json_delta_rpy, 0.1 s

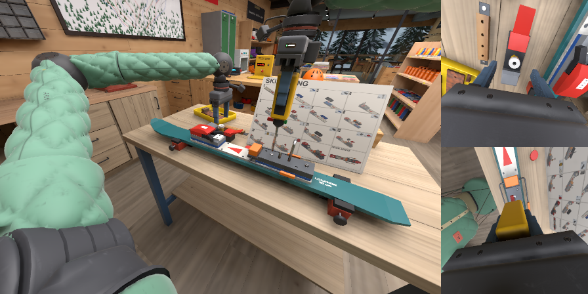R 538 121 1122, 0 0 -100, 100 0 0, 42. L 675 392 964, 0 0 -100, -100 0 0, 72. Base. Camera 136 52 1222, 70 45 -55, 54 -84 0

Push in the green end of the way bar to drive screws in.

{"right": {"position": {"x": -0.6, "y": -0.4, "z": -2.9}, "grip": 0.29}}
